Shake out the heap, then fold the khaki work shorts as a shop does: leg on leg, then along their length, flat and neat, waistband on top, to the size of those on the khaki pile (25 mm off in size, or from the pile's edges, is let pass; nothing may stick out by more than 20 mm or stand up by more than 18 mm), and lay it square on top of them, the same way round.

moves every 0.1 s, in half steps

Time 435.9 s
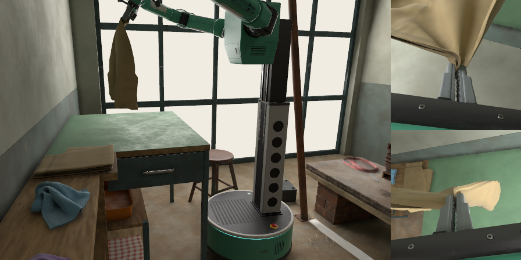C514 R389455699460576449453531583003e482436786 L413456617438575522504532405004e510431537

hold
hold
hold
hold
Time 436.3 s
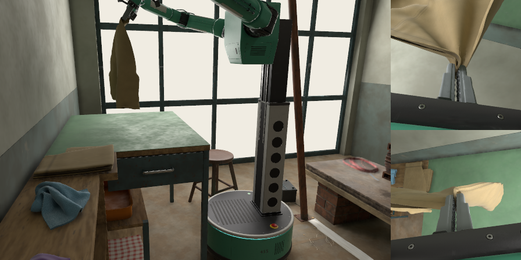C514 R389455699460576449453531583003e482436786 L413456617438575522504532405004e510431537

hold
hold
hold
hold
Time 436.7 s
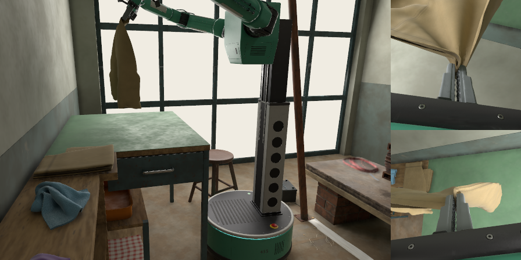C514 R389455699460576449453531583003e482436786 L413456617438575522504532405004e510431537

hold
hold
hold
hold
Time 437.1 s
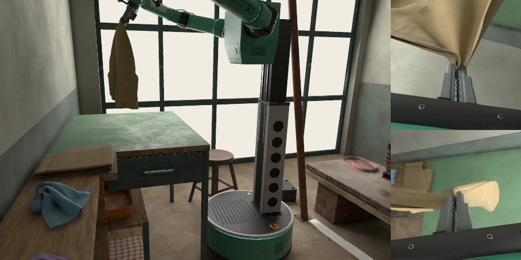C514 R389455699460576449453531583003e482436786 L413456617438575522504532405004e510431537

hold
hold
hold
hold
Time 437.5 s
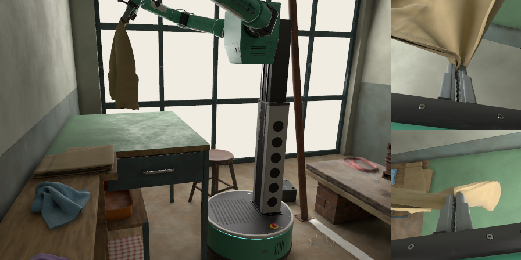C514 R389455699460576449453531583003e482436786 L413456617438575522504532405004e510431537

hold
hold
hold
hold
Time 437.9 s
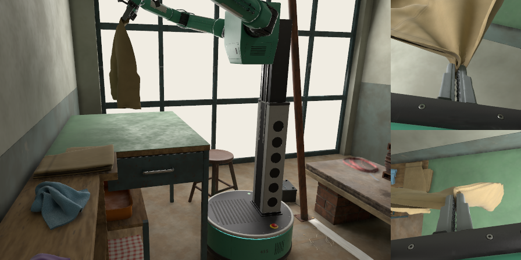C514 R389455699460576449453531583003e482436786 L413456617438575522504532405004e510431537

hold
hold
hold
hold
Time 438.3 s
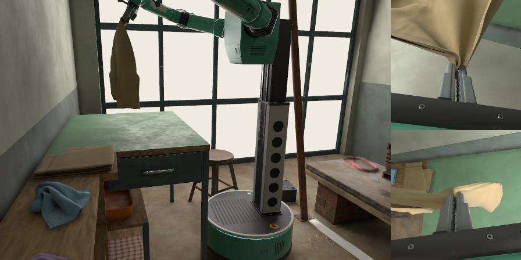C514 R389455699460576449453531583003e482436786 L413456617438575522504532405004e510431537

hold
hold
hold
hold
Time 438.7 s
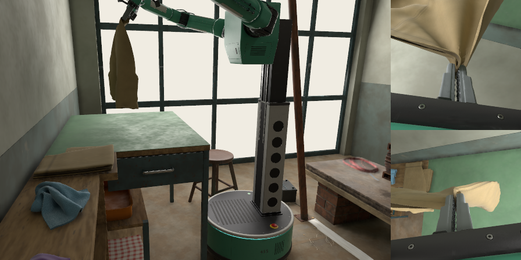C514 R389455699460576449453531583003e482436786 L413456617438575522504532405004e510431537

hold
R494498498502500502500 L497498488
R484498495500500506500 L489498485496498504500
R473500488500502506500 L475500480496498506500
